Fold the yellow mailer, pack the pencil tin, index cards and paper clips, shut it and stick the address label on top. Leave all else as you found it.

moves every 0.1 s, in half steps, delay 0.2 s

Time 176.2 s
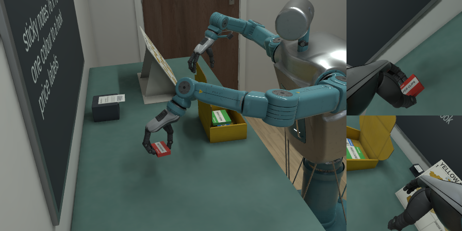C527 R526655675500600500412501453086t515496624i521597626m504597625e595632735 L485664520498600499595503530040t515487625i521432625m504432625e576621491

L614486470501524496500
L612486470501524496500
L613486468501524496500
L614484470501524496500
L614484470501524498500
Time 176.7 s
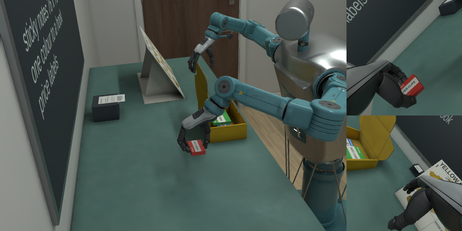C527 R526655675501600500412501453086t515496624i521597626m504597625e595632735 L511660513498600499599502511040t515487625i521432625m504432625e596623475

L612484470501524498500
L610486469501524496500t501479496
L605486472499522496500
L582490477501518498500
L557492486501514498500
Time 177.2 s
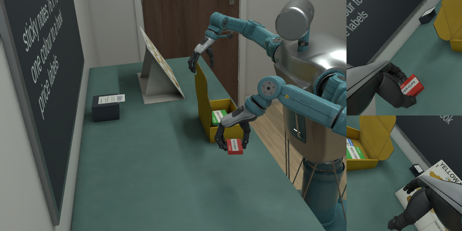C527 R527655675501600500412501453086t515496624i521597626m504597625e595632735 L540656505499600500599501490040t515487625i521432625m504432625e625629467

L530496492
hold
hold
hold
B495500500
